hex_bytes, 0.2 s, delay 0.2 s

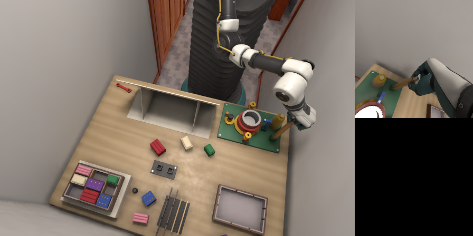R 440 735 343, 0 100 0, 94 0 -34, 1, tips 16 35 124, 17 58 125, 7 45 63, -10 43 56, -22 42 51. Base. Camera 953, 0 90 44, 100 1 0

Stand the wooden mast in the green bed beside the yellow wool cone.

7FB80287F800800800FFF800800800800800800800800800800800800800800800800800800
